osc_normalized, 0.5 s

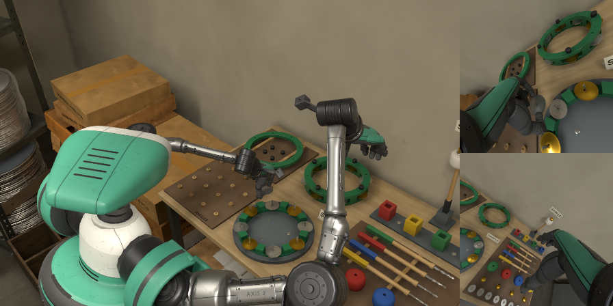R 535 -307 418, 0 0 -100, 100 0 0, 96, tips 15 -12 123, 21 106 124, 4 106 125, -13 107 122, -28 104 102. L 615 55 63, 0 1 -100, -94 -33 -1, 22, tips 17 -20 107, 17 -72 108, 6 -43 69, -10 -41 61, -21 -40 55. Base. Camera -223 -769 1107, 52 61 -60, 73 -68 -6

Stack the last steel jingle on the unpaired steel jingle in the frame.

[0.000, 0.000, 0.000, 0.000, 0.000, 0.000, -1.00, 0.000, 0.000, 0.000, 0.000, 0.000, 0.000, 0.000, 0.000, 0.000, 0.000, 0.000, 0.000, 0.000, 0.000, 0.000, -0.024, -0.143, -0.078, 0.000, 0.000, 0.000, 0.58, 0.000, 0.000, 0.000, 0.000, 0.000, 0.000, 0.000, 0.000, 0.000, 0.000, 0.000, 0.000, 0.000, 0.000, 0.000, 0.000, 0.000, 0.000]
